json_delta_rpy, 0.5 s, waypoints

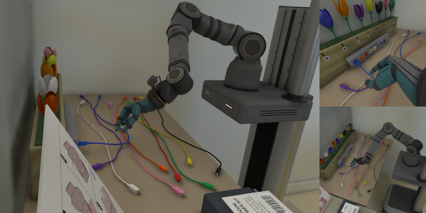R 570 178 77, 58 47 -66, 42 -87 -25, 9, tips 12 24 104, 13 56 106, 5 37 59. Base. Camera 740 908 413, -34 -88 -33, -94 33 10

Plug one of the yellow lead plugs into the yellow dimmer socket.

{"arm": {"position": {"x": -158.8, "y": 44.0, "z": -25.2}, "rotation": {"roll": -8.9, "pitch": -8.2, "yaw": 37.3}, "thumb": {"thumb_x": -0.4, "thumb_y": -0.2, "thumb_z": 0.0}, "index": {"index_x": -0.1, "index_y": -0.1, "index_z": -0.4}, "middle": {"middle_x": 0.0, "middle_y": -0.1, "middle_z": 3.3}}}
